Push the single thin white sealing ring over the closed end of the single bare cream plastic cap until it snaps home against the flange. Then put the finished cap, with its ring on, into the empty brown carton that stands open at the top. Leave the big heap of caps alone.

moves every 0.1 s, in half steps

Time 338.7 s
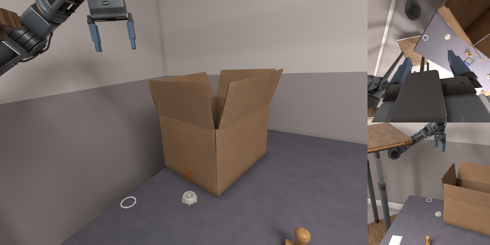C519 R447489401500600500599500512094e369472414

R498498498500500500491
R496514496500506500500
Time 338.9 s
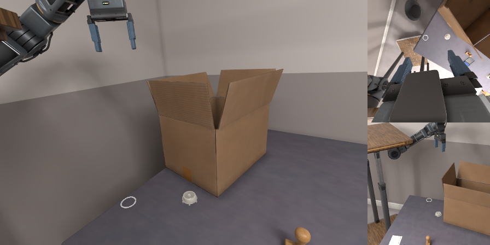C519 R447489401500600500599500511094e369472414

R494542492500512500482
R491570487500518500500
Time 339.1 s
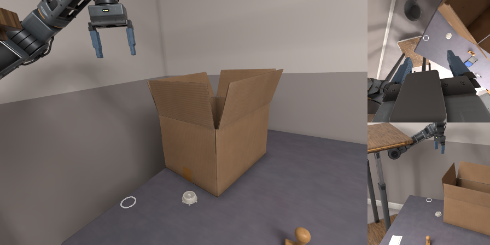C519 R447495400500600500600501506087e368474416

R487592485500520500475
R485602483500520500500e469544526
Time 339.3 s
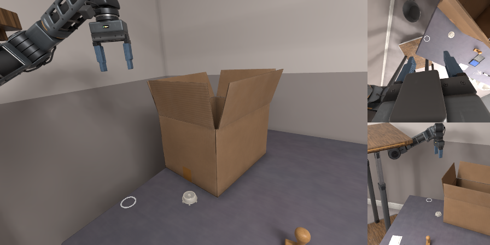C519 R445506399499600500600501498069e366480419

R485604483500518500484e463532520
R483604481500518500500
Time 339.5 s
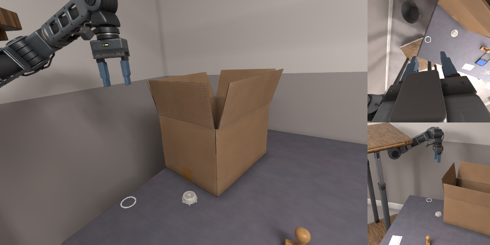C519 R444518397499600500600501491057e362484421

R485606483500520500490
R485606483500520500500
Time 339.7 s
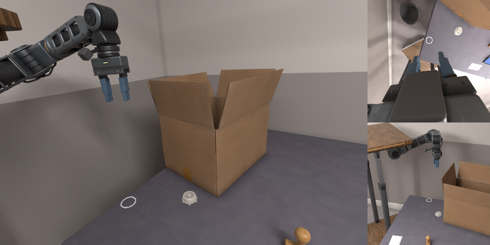C519 R442530396499600500599501484048e360490424

R485604483500518500490
R485604483500518498500
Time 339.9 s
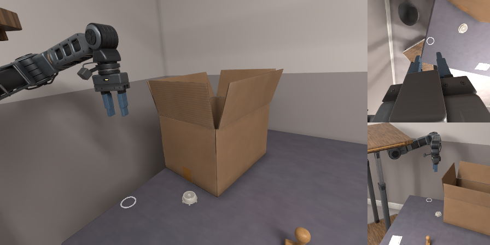C519 R440542394500600500597500477039e358497426

R485604483500518498490
R485604483500518500500
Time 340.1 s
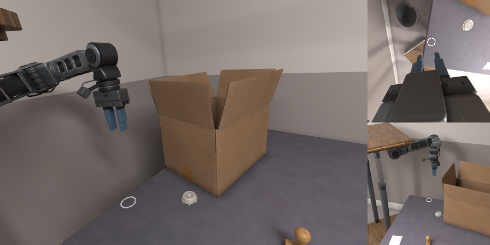C519 R439554392500600500595500470029e357504427

R487604483500520500500
R487604483500520500500
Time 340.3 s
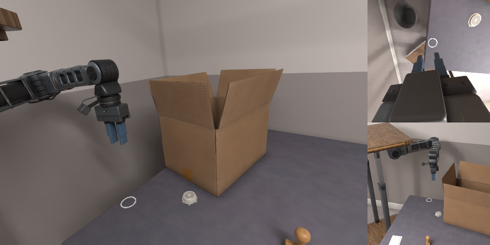C519 R437566391500600500593500463029e356511428

R485606483500520500500
R485606483500518500500
